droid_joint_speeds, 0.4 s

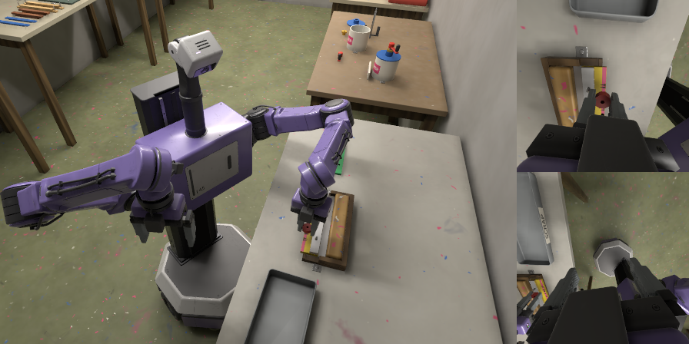R joints 165 57 57 104 73 149 -150, 360 -280 227, 0 0 -100, -72 -69 0, 94. L joints 116 27 86 91 72 120 138, 480 63 80, 1 0 -100, -91 -41 -1, 26. Torso joints 551. Base. Camera 822 -431 871, -53 48 -70, 66 75 1

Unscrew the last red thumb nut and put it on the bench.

[0.00, 0.00, 0.00, 0.00, 0.00, 0.00, 0.00, 0.00, -0.10, 0.00, -0.03, 0.31, 0.09, -0.28, -1.22, 1.00, 0.000, 0.000, 0.000, 0.000]
